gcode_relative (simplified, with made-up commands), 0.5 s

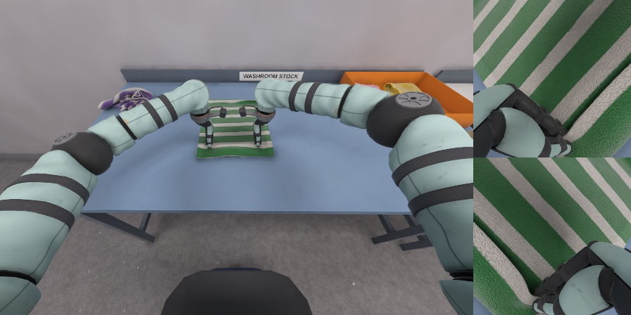R 600 -80 830, -53 -1 -85, 85 3 -53, 0, tips 13 30 105, 18 40 105, 3 38 106. L 594 103 828, -53 -2 -85, -85 -2 53, 0, tips 13 -30 105, 18 -41 105, 3 -40 106. Base. Head 0 40. Camera 192 0 1278, 60 0 -80, 0 -100 0

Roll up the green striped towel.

T1 G91 G1 X0.5 Y-0.6 Z0.2 A0.0 B-2.8 C0.0 S32.6
T1 M100 (thumb) -6.2 -58.3 24.2
T1 M100 (index) 4.6 51.1 17.8
T1 M100 (middle) -1.7 39.3 10.6
T2 G91 G1 X0.6 Y0.0 Z1.5 A0.0 B-3.3 C0.0 S31.7
T2 M100 (thumb) -5.9 59.4 24.7
T2 M100 (index) 4.4 -49.8 17.2
T2 M100 (middle) -1.9 -37.6 8.6
